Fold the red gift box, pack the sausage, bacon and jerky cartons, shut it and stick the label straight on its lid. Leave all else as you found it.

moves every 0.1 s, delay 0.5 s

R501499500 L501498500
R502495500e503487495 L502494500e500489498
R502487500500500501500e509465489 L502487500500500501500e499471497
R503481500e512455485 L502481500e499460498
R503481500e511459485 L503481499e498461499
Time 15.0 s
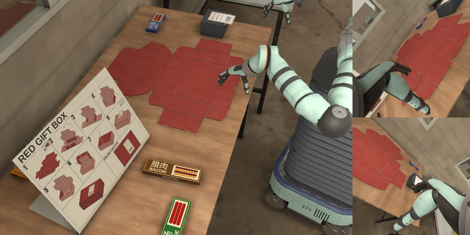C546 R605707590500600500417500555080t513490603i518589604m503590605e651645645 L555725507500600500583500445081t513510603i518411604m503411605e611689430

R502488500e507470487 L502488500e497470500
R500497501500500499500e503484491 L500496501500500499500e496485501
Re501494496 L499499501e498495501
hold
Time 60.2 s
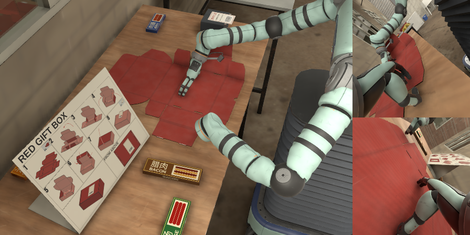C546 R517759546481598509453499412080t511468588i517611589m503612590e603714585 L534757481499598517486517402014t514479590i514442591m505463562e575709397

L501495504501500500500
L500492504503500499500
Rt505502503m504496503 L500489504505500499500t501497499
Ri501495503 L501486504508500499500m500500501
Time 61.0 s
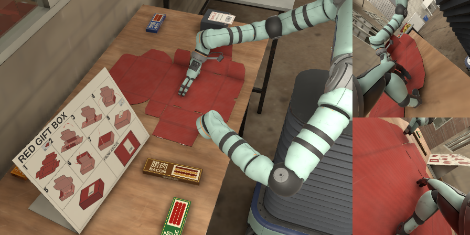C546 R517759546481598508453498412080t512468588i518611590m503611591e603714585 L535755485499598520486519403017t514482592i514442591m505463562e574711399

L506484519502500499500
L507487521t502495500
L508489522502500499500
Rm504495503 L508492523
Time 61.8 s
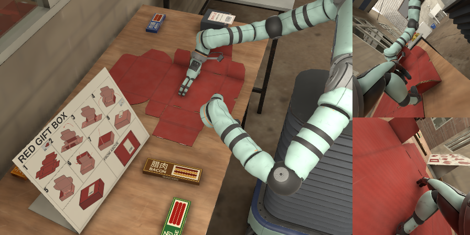C546 R517759546481598508453498412080t512468588i518610589m503611591e603714585 L539740494501594534486534407011t515476587i514442591m505463563e573710398

Rt506504504 L509520526491499501500
L507524521487499501500t499503501e490508526
L505527515486500502500t499502501
Rt506504504i500495504m504494504 L503523509489500502500
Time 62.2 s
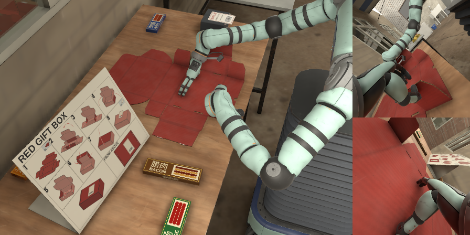C546 R517759546481598508453498412080t512468588i518610589m503611590e603714585 L543740505501594534486534407011t515476589i514442591m505463563e570712404

L501511504
hold
L499500500499500500500t500499500
hold
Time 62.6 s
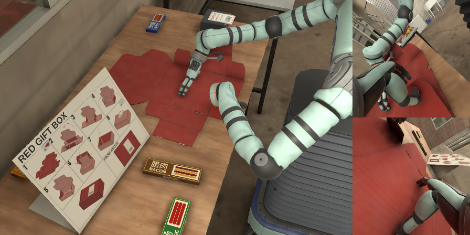C546 R517759546481598508453498412080t513468588i518610589m503611591e603714585 L547750515499598519486519403015t514480591i514442591m505463563e566715414

L499499501t500499499
Rt506505505i500494504 L499493499503500500500t501495499i501505500
L498481495509500499500
L496473489513500498500i500505500
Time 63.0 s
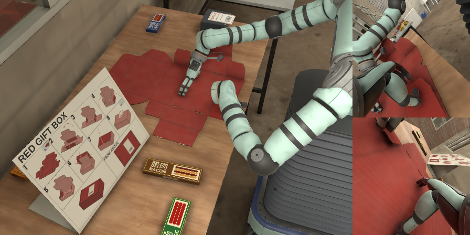C546 R517759546481598508453498412080t513468588i518610590m503611591e603714585 L548754516498599512486512402016t514481592i514442591m505463563e565717419

L493473483514500498500t500498500i500505500
Rm504494504 L493480482509502499500t500498500i500505500
L496493485499505500500t500498500i501505500
Ri500494503 L498502488492507501500t500497500i501505500
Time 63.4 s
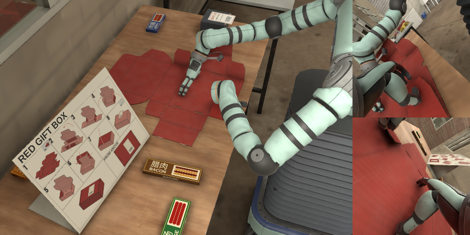C546 R517759546481598508453498412080t513468588i518610590m503611591e603714585 L547752515498599515486515402012t514478591i515444592m505463563e564716418

Rm505493503 L498504489489507502500t500497500i501505500
Rt506506505 L498504489489507502500t500497500i500505500
L499505489489507502500t500496500i500504500
Ri500495504 L499505488490506502500t500496500i500500499
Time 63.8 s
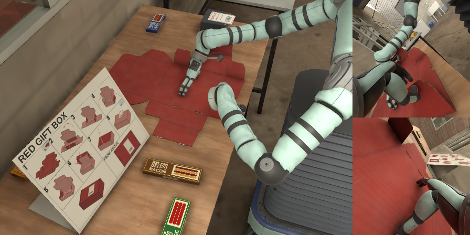C546 R517759546481598508453498412080t513468588i518610590m503611591e603714585 L545742509500596530485529406005t515474591i515450592m505463563e568713409

L499505488t500496500i500500499
Rm504493504 L498505489t500496500
L498505491t500495500
Rm504493505 L498505495t500500499i501502499m500500504
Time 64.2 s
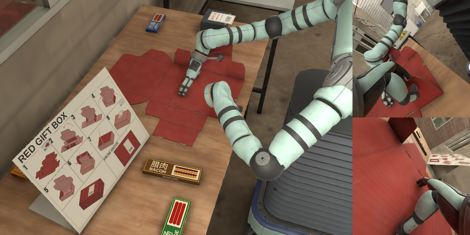C546 R517759546481598508453498412080t513468588i518610589m503611590e603714585 L544744503499599515474514405000t515471591i516454593m505463561e564708408

Lt501495496i502508495m500500502
Ri500494505 L499506498t502489492i503513491m499500500
Lt502486490i503516489m500500498
Rm504492504 L499504500m500500498
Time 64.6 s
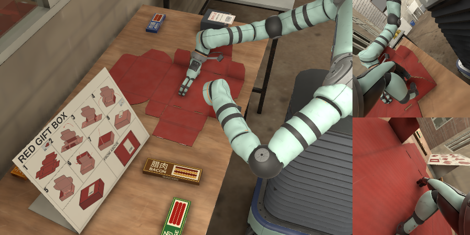C546 R517759546481598508453498412080t513468588i518610589m503611590e603714585 L544743499498600509470508405000t515467591i515453592m505463559e562704407

Rt506506506 L497501502m500500498
L492498505500500500500m500500498
L484494508501500502500m500500498
Ri501495503 L478494510
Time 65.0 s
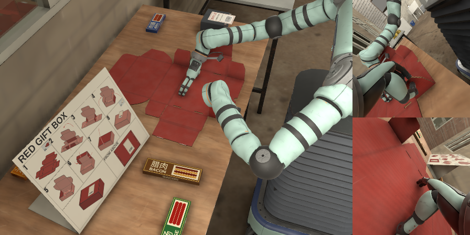C546 R517759546481598508453498412080t513468588i518610590m503611591e603714585 L543744498498600509470508405000t515466590i516454592m505463557e562703406

L473495512501500503500
Rt508507505i502495503 L470499513501499503500
L469505513501499503500
L471511513501500504500
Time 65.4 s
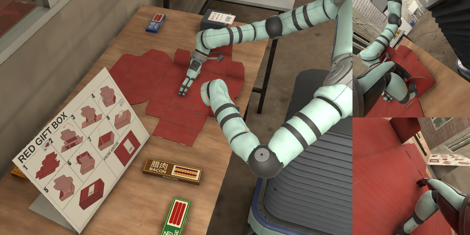C546 R517759546481598508453498412080t512468588i517610590m503611591e603714585 L541742499498600509469508405000t515466589i516454591m505463555e561703407

L474516512501500504500
L478519510501499503500
Rt507507506m504493505 L484520508501499503500t500485491m500499500
L489518505
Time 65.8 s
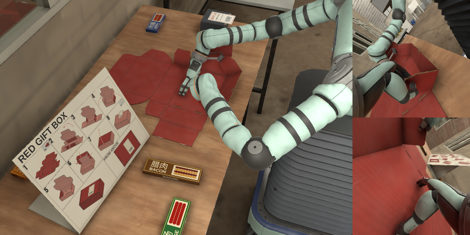C546 R517759546481598508453498412080t512468588i517610590m504611591e603714585 L531740504494599510469508405000t516466589i516454591m505463553e557702413

L493515503
L496513502500500503500
hold
hold
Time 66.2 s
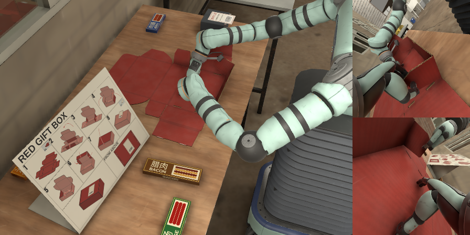C546 R517759546481598508454498411080t513468588i517610590m504611590e603714585 L520745508490599512469508405000t517467589i516455591m505462553e555704421

L501508500
hold
L502506499t500491496i502509495
Rm503493504 L505501497500499501500t500499500i500501500
